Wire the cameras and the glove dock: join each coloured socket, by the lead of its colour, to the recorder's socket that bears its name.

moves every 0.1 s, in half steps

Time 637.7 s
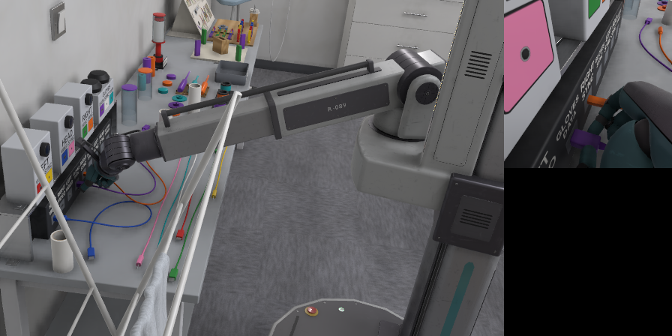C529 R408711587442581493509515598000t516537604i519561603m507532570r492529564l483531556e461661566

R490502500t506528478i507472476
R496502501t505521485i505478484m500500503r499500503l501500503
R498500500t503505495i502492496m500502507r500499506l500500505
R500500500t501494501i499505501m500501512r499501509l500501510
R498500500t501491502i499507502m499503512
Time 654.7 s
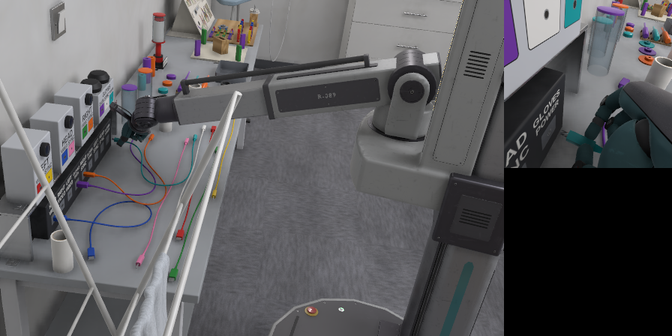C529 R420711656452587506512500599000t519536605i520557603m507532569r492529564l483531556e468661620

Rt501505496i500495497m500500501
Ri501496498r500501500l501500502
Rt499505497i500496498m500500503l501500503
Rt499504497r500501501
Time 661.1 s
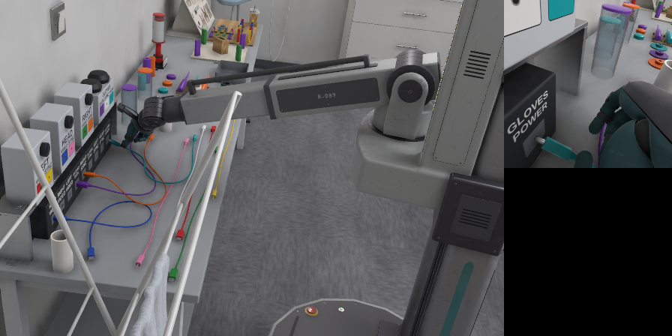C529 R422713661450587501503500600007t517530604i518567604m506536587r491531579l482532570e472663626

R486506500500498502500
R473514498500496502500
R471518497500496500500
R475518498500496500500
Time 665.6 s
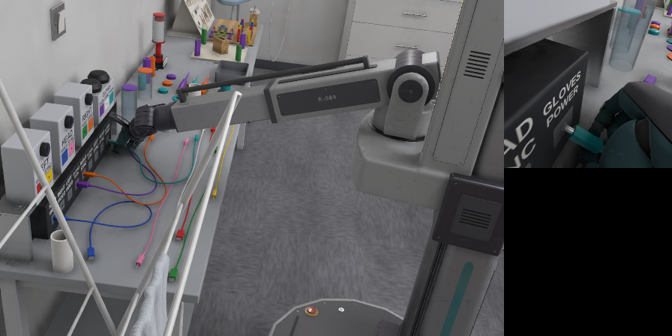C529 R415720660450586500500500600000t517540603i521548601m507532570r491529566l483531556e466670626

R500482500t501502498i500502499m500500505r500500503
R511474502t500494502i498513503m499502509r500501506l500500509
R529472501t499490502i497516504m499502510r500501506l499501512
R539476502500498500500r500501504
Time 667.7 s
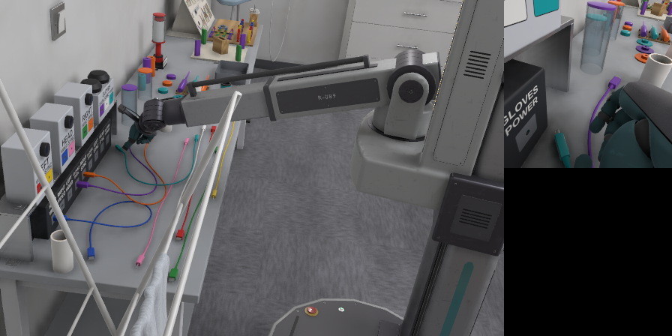C529 R425713659451587507513500599012t517526604i517569605m506536587r492532578l482532570e472663622

R505500493500516500500
R504500497500508500500
hold
hold
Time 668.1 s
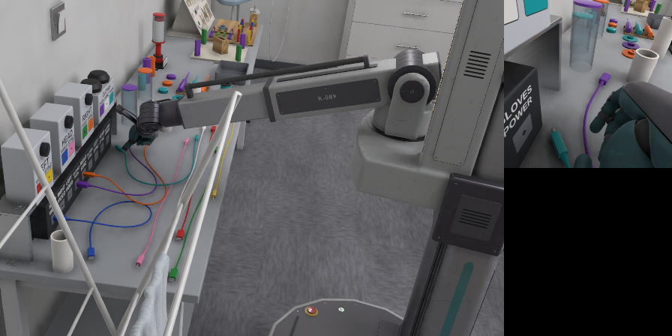C529 R426713658451587511521500598012t517526604i517569605m506536587r492532578l482532570e471664619

R483506505500502500500t500501500i500499500
R469512509498504500500t500503499i500497499m500500499r500499499
R461516511498506500500t500501500i500499500m499500500r500499500
R465518510500506500500
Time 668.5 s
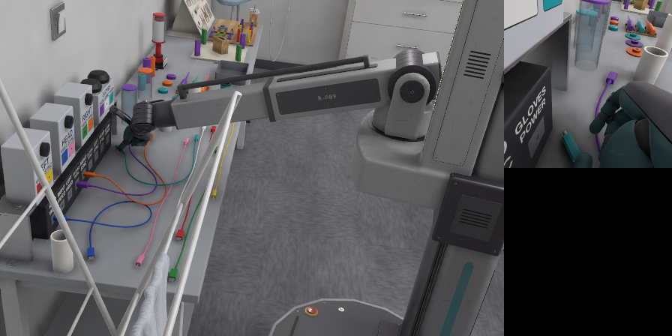C529 R421715659451587511523500597009t517528603i518568605m506536586r492531578l482532570e465665620

R475518508
R487520506
R495520505m501500500
R499518504
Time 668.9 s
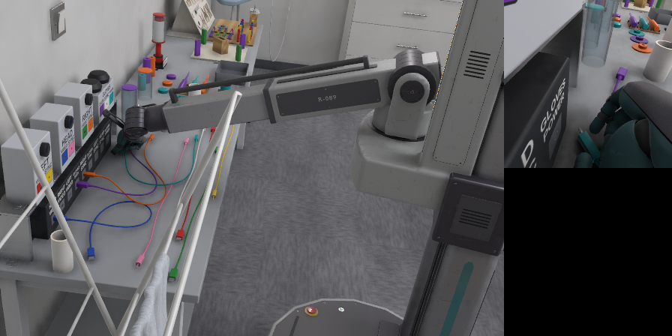C529 R417719660451587512525500597010t517527604i518568605m506536587r492531578l482532570e461669621

hold
R500506502
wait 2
Rt500503501i500498501
R498504500t500505500i500496500
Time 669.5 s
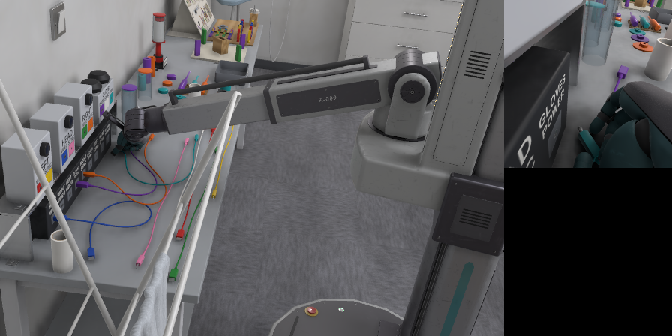C529 R417720661451586513525500597008t518528604i518567604m507536587r492531578l482532570e461670621

hold
Ri501496500
R500502502i501496500
Rt499502500i500496500
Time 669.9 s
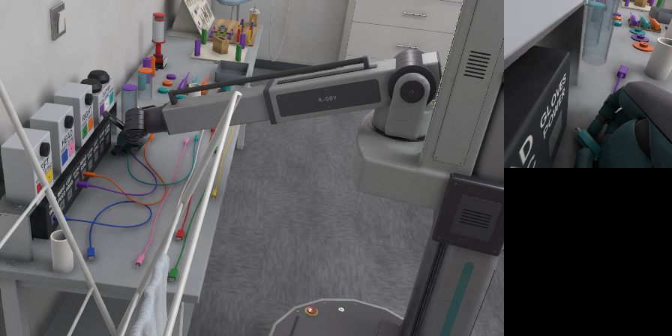C529 R417720660451587512525500597002t518532604i519562604m507536587r492531578l482532570e460670621

Rt499503500i500496499
Rt500501499i500498499
Rt501507497i502492496m500499497r500499497l501500498
Rt501513493i503487492m500498496r500499496l501499496
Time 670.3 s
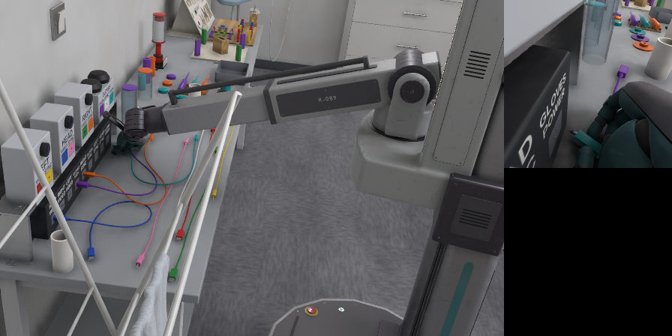C529 R417720660451587512525500597000t518535603i519558603m507536585r492531577l482532569e460670622

Rm500498496r500499496l502499496
Rt501509497i502492496m500498496r500499496l502499496
Rt501507498i501495498m500498496r500499496l501499496
Rm500498496r500499496l501499496
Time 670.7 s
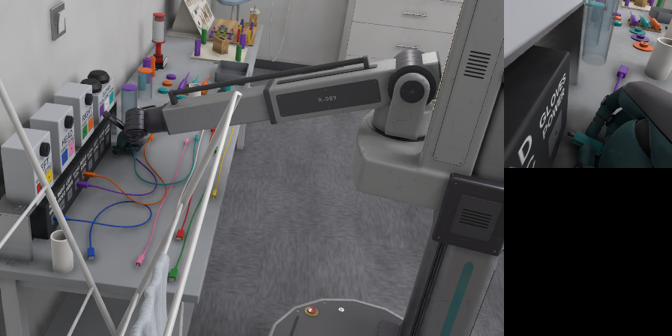C529 R417720660451587512525500597000t518536603i520558604m507533580r492529573l483531564e460670622

Rt501507496i500493496m500499496r500499496l501499496
Rt501508495i501491494m500499496r500499496l501500496
Rt501510494i502489493m500499496r500499496
Rt502511493i503488492m500499496r500499496
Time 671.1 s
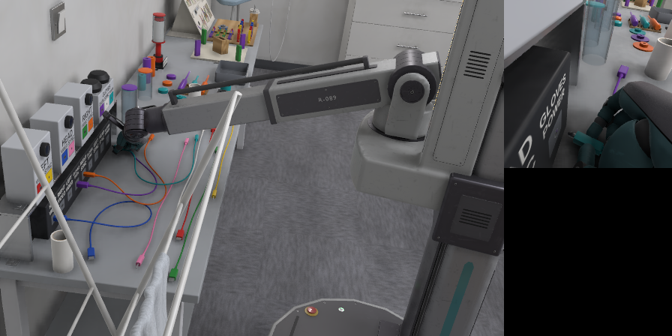C529 R417720660451587512525500597000t518537603i520558604m507532576r492528568l484530559e460670621

Rt502513492i503486491m500499496r500500496l500500498
Rt501512493i502487492m500500497
Rt502513492m500500497r500500497l500501499
R500496500t502515490i503486490m500501498
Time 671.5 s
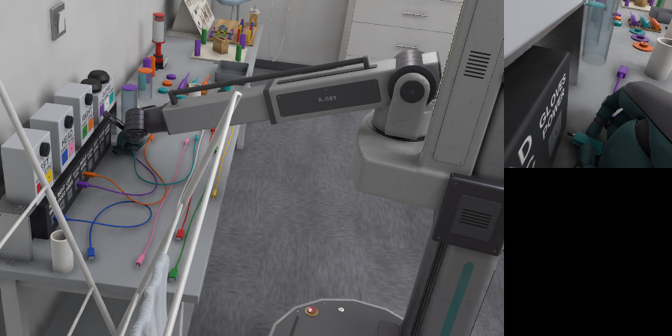C529 R417720660451587512525500597000t518537603i520558603m507532572r492528566l484530557e460670622

R500488500m500501498r499501497
R498480502t502510493i502489493m500501498
R500476502t502505497i501494497l500500499
R500480502t501505496l500499500
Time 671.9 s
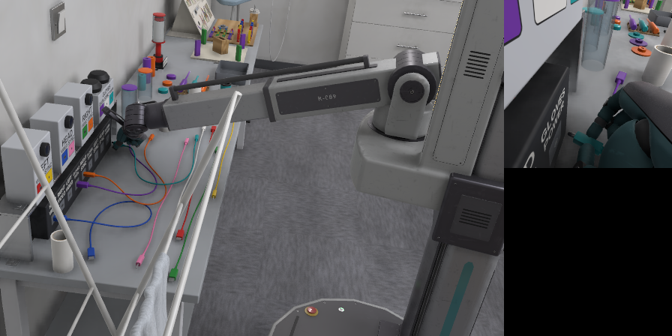C529 R417716660452587512525500597000t518537604i519558604m507533570r492529564l483531556e461667621

Rr500500498l500500501
hold
hold
hold
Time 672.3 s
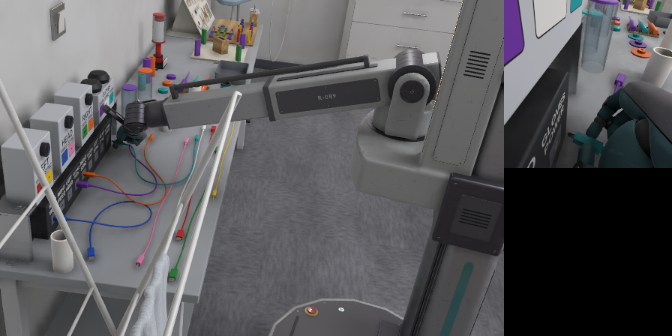C529 R417715661451587512525500597000t518537603i519558604m507533570r492529564l483531556e461666621

hold
hold
R507496495500494498500
R516490489500486498500
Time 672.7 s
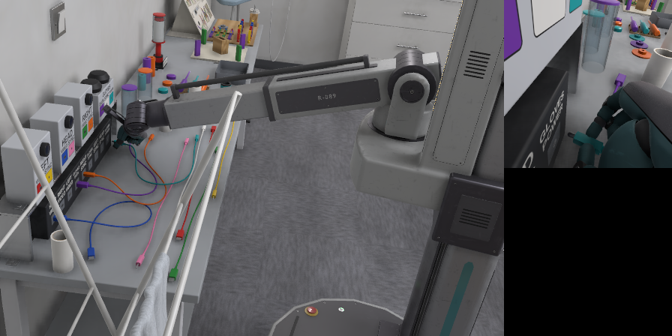C529 R418715660452587511522500598000t518537603i519558604m507533570r492529564l483531556e462666621

R518484485500476498500
R511482484500470498500
R502484486500474498500
R496488490500480500500
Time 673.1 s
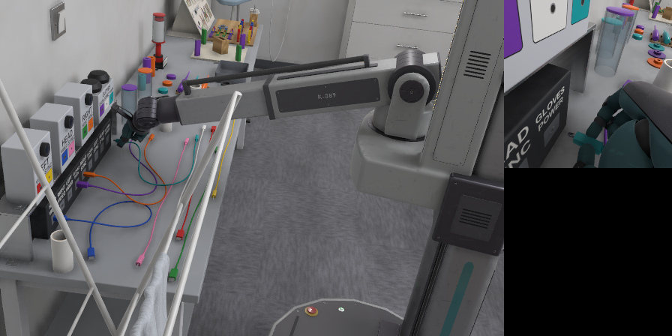C529 R420712656452588503505500600000t518537603i519558604m507533570r492529564l483531556e469662621

R495494495
R498498498498496500500
hold
hold
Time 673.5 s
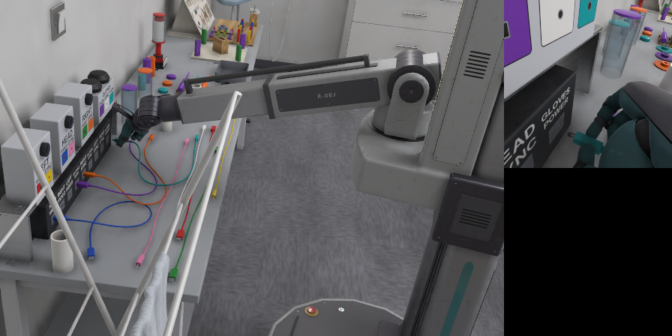C529 R419711655451587500500500600000t518537603i519558604m507533570r492529564l483531556e470661622

R493504505500502500500
R485506507
R483506505
R486502502
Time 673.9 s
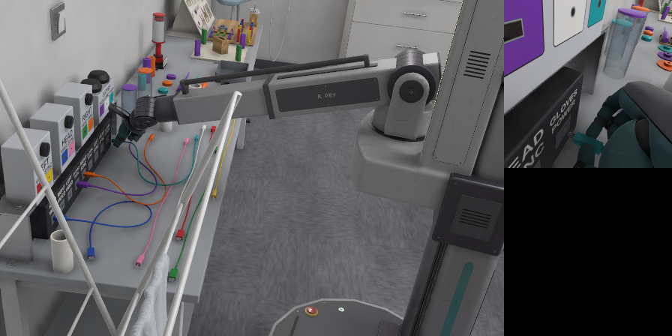C529 R417712656452587500501500600000t518537603i519558604m507533570r492529564l483531556e467662622

R488500502
R490500502
hold
Rt502506496i501492495
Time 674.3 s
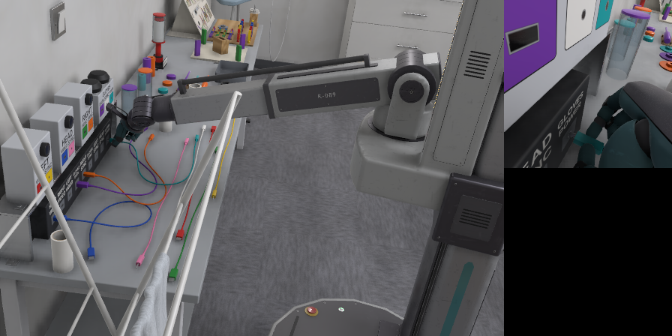C529 R415712656451587500501500600000t518537603i519558604m507533570r492529564l483531556e466662623

R498500502t502508495i502490494l501500501
Rt502510494i502489493
Rt502511493i502488492
Rt503513492i502486491
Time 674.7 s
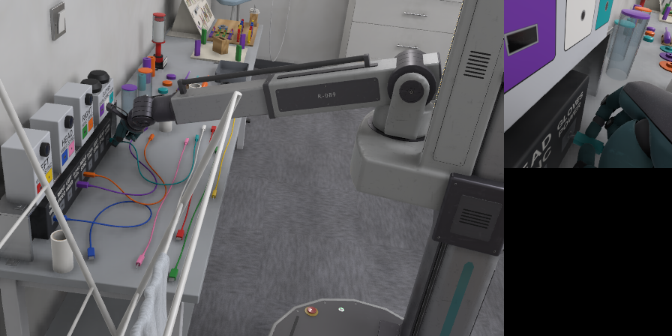C529 R415712656451587500501500600000t518537603i521558603m507533570r492529564l483531556e466662623

Rt503515490i502485490
R496500501500504498500
R496498501499508496500t502514491i502488492
R492498499
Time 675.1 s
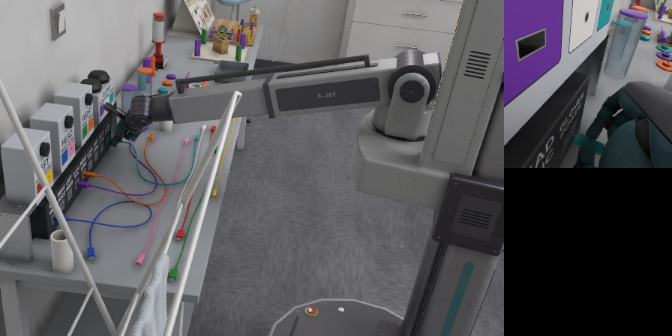C529 R415711656453588502504500600000t518537604i520557603m507533570r492529564l483531556e464662622

R490500502t503515490i503487492
R490500502
hold
hold
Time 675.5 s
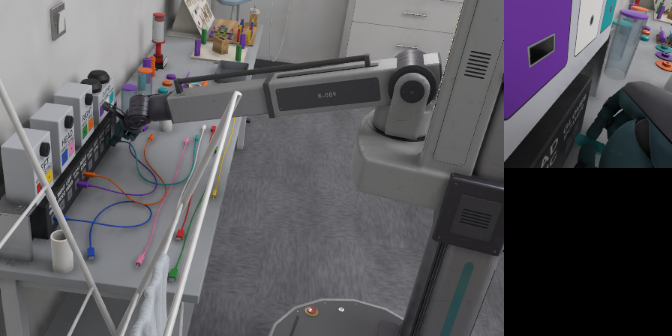C529 R414711656453588502504500600000t517537604i519557603m507533570r492529564l483531556e463662622

R496502501t503512493i502489494r500500499
R498502502t501505497i501496498l500500501
R500502502t500499500i499500500r499500500l499500500
Ri499501500r499500500l501500500
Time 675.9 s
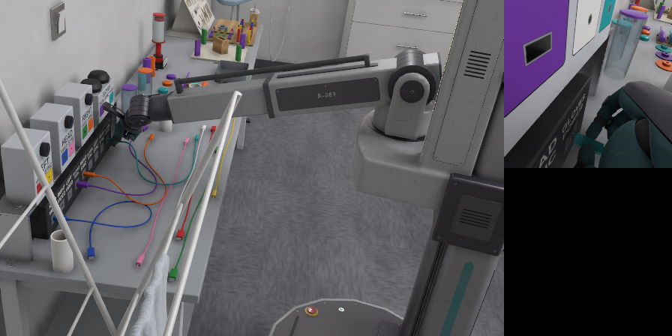C529 R414711656453588502504500600000t517536604i519558604m507533570r492529564l482531556e463662622

Rt500499500r500500499l501500500
R502500500t500499500i500501500r501500500l501500500
R510500500500502500500t500497501i499502500
R520500499500504502500t499493500i498507501m500500505r500500503l500500503
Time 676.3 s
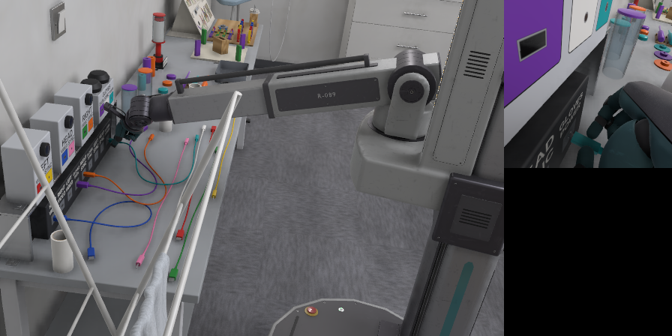C529 R415711656453588502505500600000t517534605i519560604m507533570r493529564l483531556e464662622

R526500498501504504500t500494500m500501504r499501506l500500505
R526500496501502506500t500497499i499504501m500502510l500500509
R516500499i500501500m500501506r499502509l500501510
R506500501m499502510
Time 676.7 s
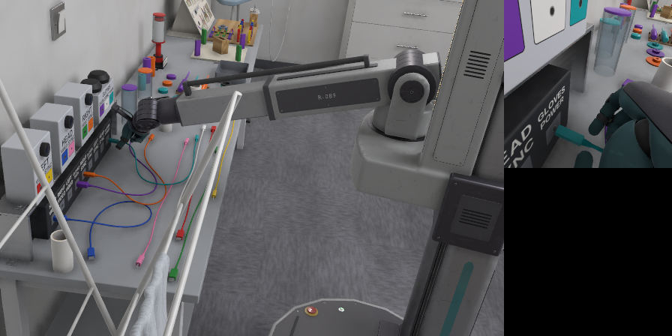C529 R420711655450587503506500600005t517530604i518566605m507534579r492530574l482531565e469662620

Rm499502507r500501506
Rm499502507l500501502
Rt500502500i500498500l500501503
R497508505t500505500i500495499m500501502
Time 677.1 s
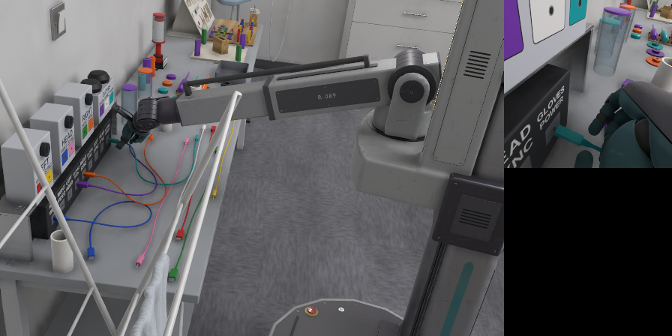C529 R420711655450587503506500600005t517530604i518565605m506536586r492531578l482532569e469662620

R495514507
Ri501495499
Rt500502500i501496499
Ri501496499
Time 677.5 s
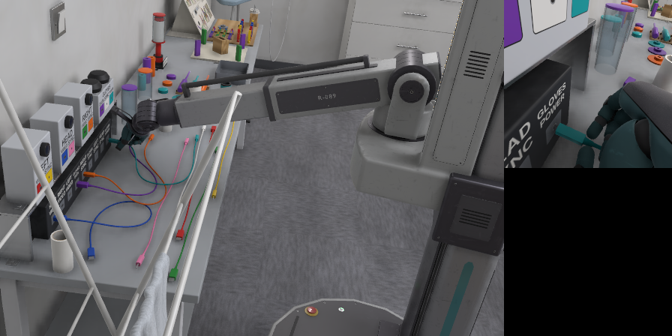C529 R419713656450587503506500600000t517535604i519559604m506536587r492531578l482532570e469664621

Rt500502500i500496499
Rt500503500i500496499
Rt500504500i500496499
R498498500t500502500i500498500
R498496500t501505497i501495497m500499498r500500498l500500499
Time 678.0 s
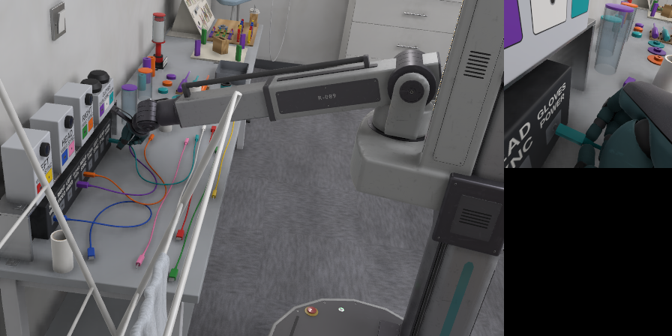C529 R419713656450587503506500600000t517537605i519556603m506536587r492531578l482532570e469664621

R498494500t502511493i503489493m500498496r500499496l501499496
R496492499t503516489i504485489m500498496
R494494499i503486490m500498496r500499496l502499496
R492496499t503517489m500498496r500499496l501500496
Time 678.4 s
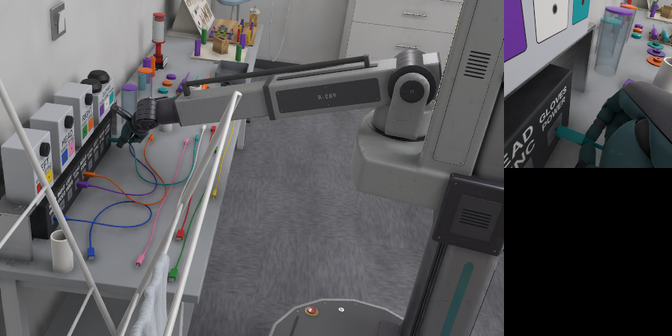C529 R419712656450587503507500600000t517538604i520554603m506534582r492530575l483531566e468663621

R488498500m500499496r500499496l501500496
R486500500m500499496r500499496l501499496
R484500501500500500500i503486490m500499496r500499496l501500496
R480502499m500499496r500499496l500500496
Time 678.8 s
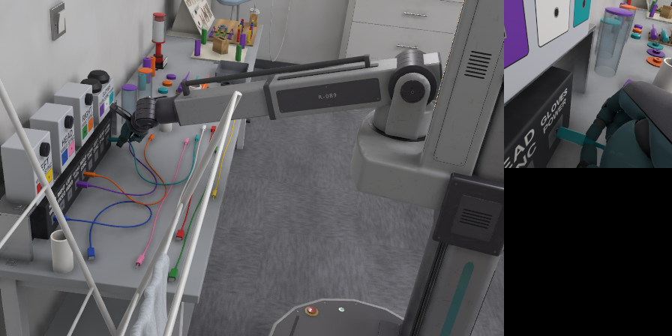C529 R418711656450587504507500600000t516539604i520554602m506533578r492529570l484531561e468662621

Rm501499496r500499496l500500497
Rm501499496r500500496l500500498
hold
Rm500500497r500500497
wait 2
R477502498m500501498r500501498
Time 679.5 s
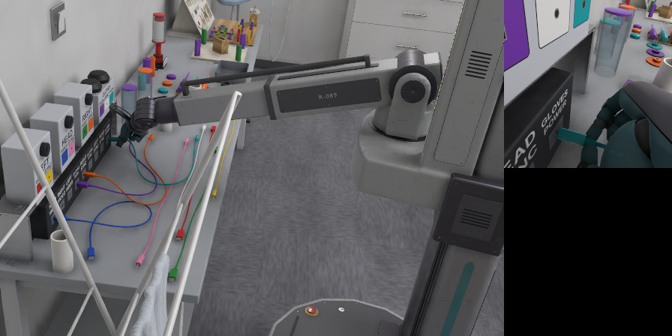C529 R418711656450586504508500600000t515539603i520554602m507532572r492528565l483531557e467663621

R475502498
R475502496
hold
Ri502489494
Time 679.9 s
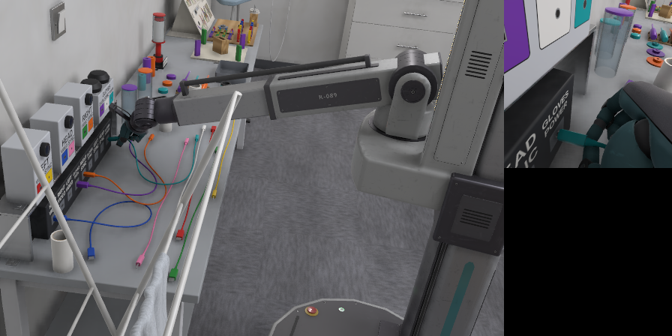C529 R418711656450586504508500600000t514541603i520551599m507533570r492529565l483531557e467663621

hold
hold
R473500494
R470502493
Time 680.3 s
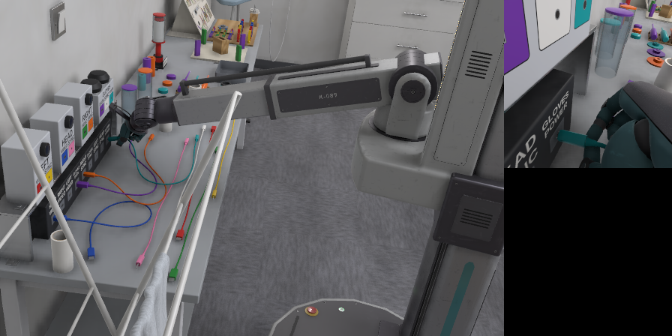C529 R418711657450586504508500600000t514542602i521551598m507533570r492529564l483531557e467663621

R470502493
Rr499500498
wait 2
R483502493t505510493i501492497m500500502r500501500l500500502
R492502491t504502499i499500502m499500506r500501504l500501504
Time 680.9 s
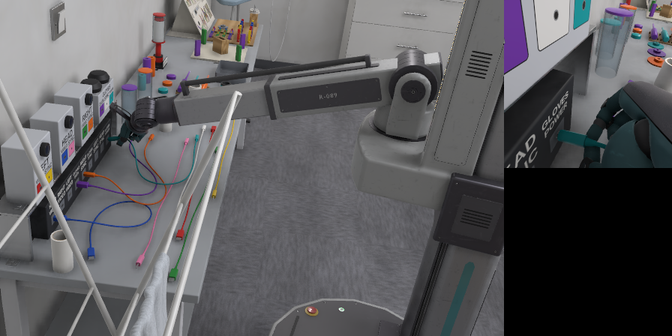C529 R418711656449586504508500600000t514543602i521551599m507533570r492529564l483531557e467663621

R499502492499498496500t503492501i498510505m499503511r500501506l500500507
R501500494t502488502i497514506m499504515r499502511l500500508
Rt503487502i498515506m499504513
Ri498511504m500502507r499502507
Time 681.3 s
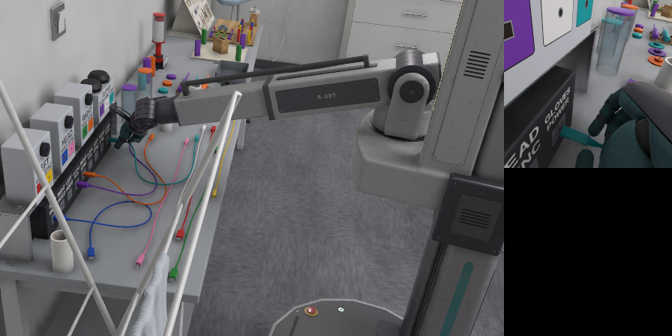C529 R418711655450586503507500600006t517530605i518566605m506536586r491531576l483531565e468662620

Rt501498500i500503501r500501503l500501506
Rt500501499i500499500
Ri500497499
hold
R502500502t500501500
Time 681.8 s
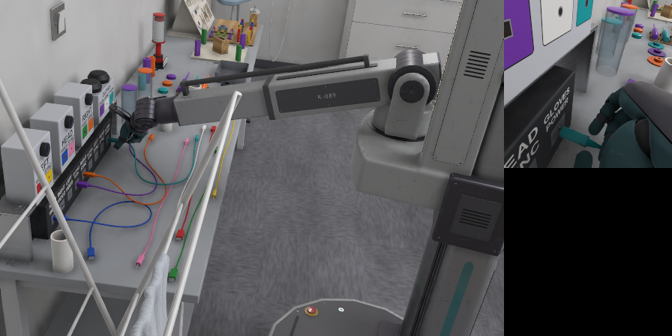C529 R418711655450587503507500600007t518530604i518566605m507537587r491532579l482532570e468662620

R506500501t500504500i501495499
R508502501
Ri501495499
Rt500502500i501495499
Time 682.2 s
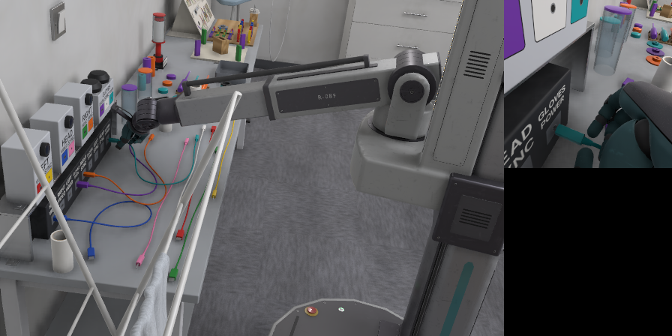C529 R419712655450587503507500600001t518533604i519562604m507537587r491532579l482532570e469662620

R500500502t500502500i500495499
Rt500502500i500496499
Rt500503500i501496499
Rt500504500i501496499
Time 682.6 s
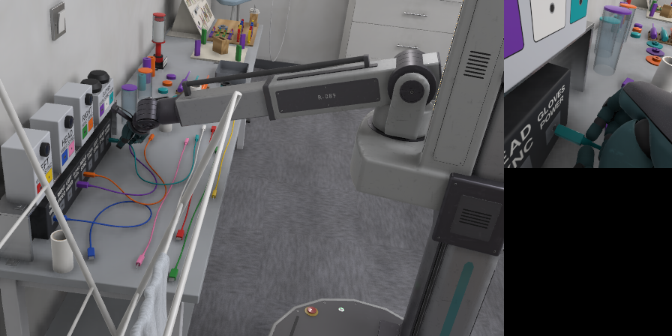C529 R420712655450587503507500600000t518536604i519556603m507537587r491532579l482532570e469662620

Rt500504500i501496499
Rt500502498i500498499
Rt501507495i501493495m500498497r500499496l500500498
Rt501512492i502489492m500498496l501499496
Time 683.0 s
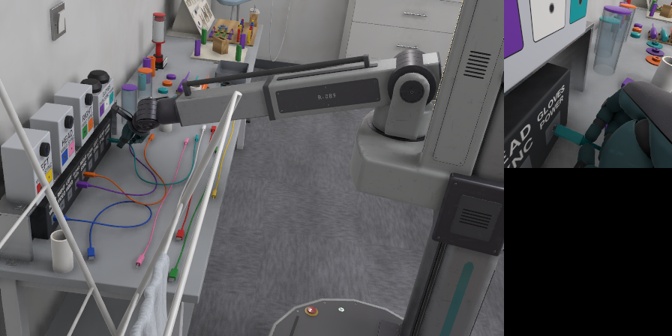C529 R420712655450587503507500600000t517537604i520555603m507537587r491532579l482532570e469662620

Rt502513492i503488492m500498496r500499496
Rt501511494i502490494m500498496r500499496l502499496
Rt501508495i502492495m500498496r500499496l502500496
R496500503t501506497i501495497m500498496r500499496l501500496
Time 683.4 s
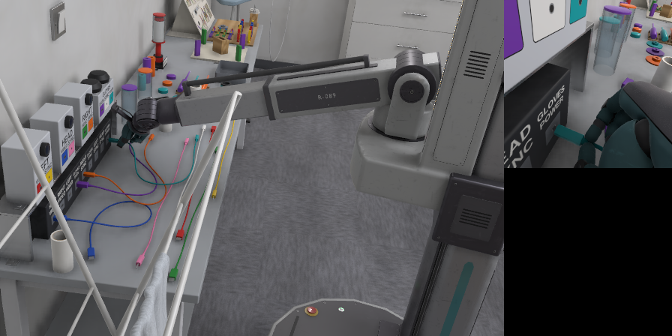C529 R420712655450587503507500600000t518538604i520553602m507534581r492530574l484531564e469662620

R494498503m500499496r500499496l501499496
R490498504t501507496i501494496m500499496r500499496l500499496
R486500502t501508495i501493495m500499496r500499496l500500497
R484502501t502510495i502492495m500499496r500499496
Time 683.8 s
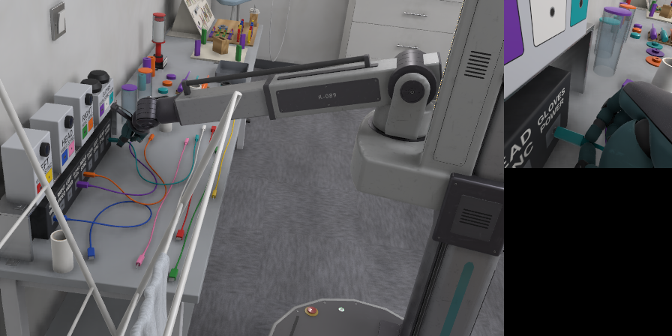C529 R419711656450587503507500600000t517538604i520554602m507532576r492529569l484530559e468662621

R484502501t501511493i501491494m500499496r500500496l500501499
R484500499t500513492i499490494m500500497r500500496l500501499
Rt502513491i502489493m500500497r500500496
Rm500501498r500500496
Rm500501498
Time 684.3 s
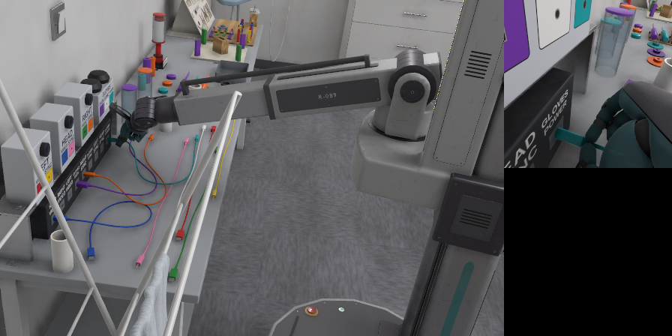C529 R418711656450587504507500600000t516538604i520553601m507532571r492529565l483531556e467662621

R489502498t503513492
R493502497t502508495i501495497m500501503r500500502l501500503
R496502499t501499499i499505502m500501507r500501507l501499507
R498502500t501492501i498512504m500501512r500500509l499501509
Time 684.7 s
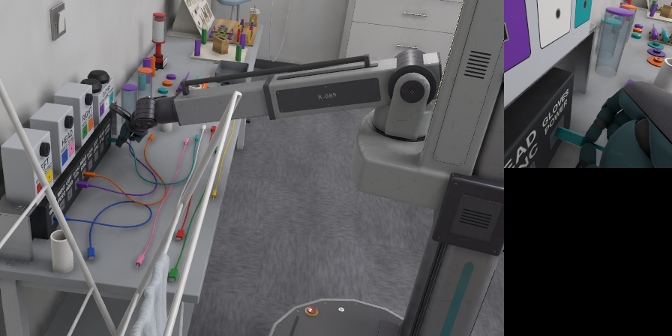C529 R418711656450587503507500600000t516538604i520554601m507533573r492529568l484531559e468662621

R500502500t501490502i498513504m499503512r499502510l499501511
Rt501492502i498511503
Rt500497499i499504500m500503504l500501505
Ri500500499m500501503r500501501
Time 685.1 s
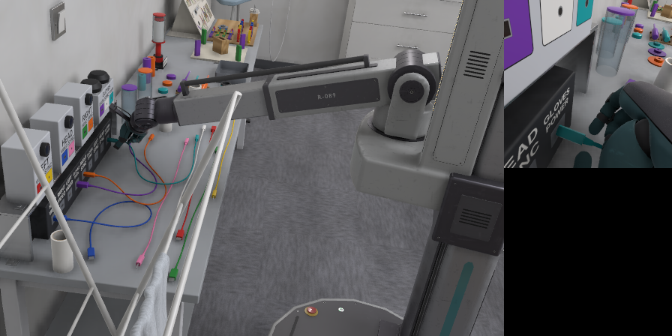C529 R418712655450587503507500600008t518529605i518567605m506536585r491531578l482532569e468662621

Ri500499500l500501502
R502496502i500499500
R512484500
R524470500
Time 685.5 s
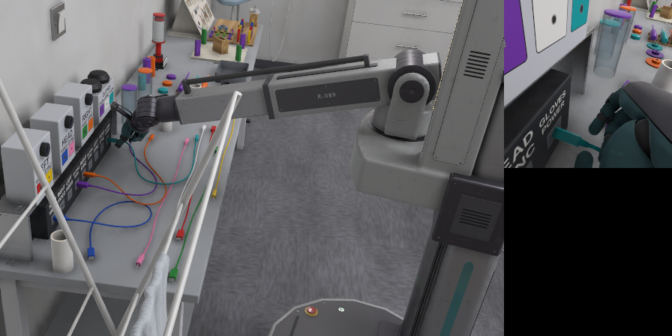C529 R420709655450587503507500600007t517529604i518566605m506536587r491531579l482532570e469661621

R534458498500502500500
R540452499500506500500
R545460501500516500500
R545474505500528500500
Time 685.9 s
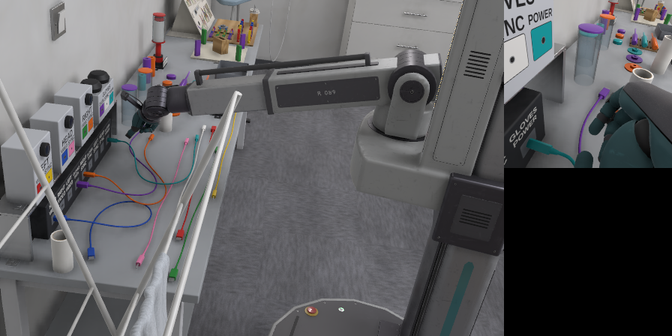C529 R428701655450587506512500599007t517529604i518566605m506536587r491531579l482532570e476653619

R541486505500534500500
R537492506500538500500
R538494508500538500500
R536494508502538500500
